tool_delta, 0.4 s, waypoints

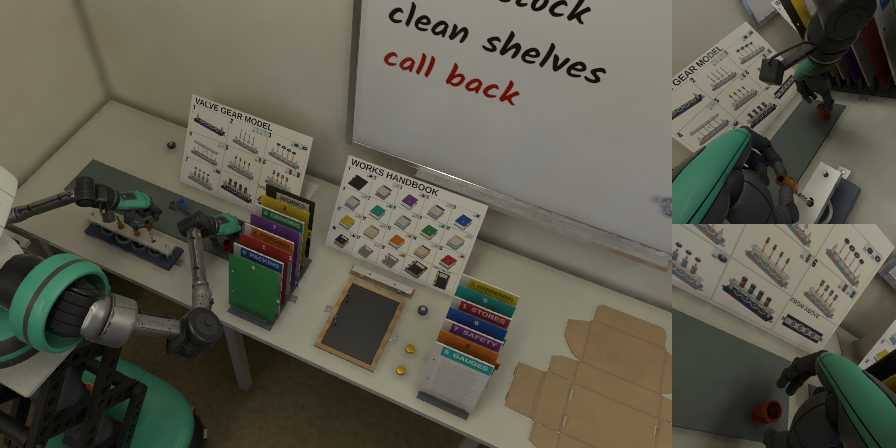R -285 1507 1057, -1 100 0, 65 0 76, 47, tips 15 16 125, 24 78 125, 6 78 125, -10 40 66, -21 39 59. L -497 1434 1050, 13 99 -8, -82 6 -57, 3, tips 18 -33 107, 18 -57 108, 7 -45 63, -10 -42 56, -22 -42 51. Base. Camera 1576, 2 80 60, 100 -3 0

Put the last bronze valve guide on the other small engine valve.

R500500500499500501499t500500500i500499500m500499500r500500500l500500500 L499501510499499500498t501496498i501505498m500501500r500501501l500500500 B500500499
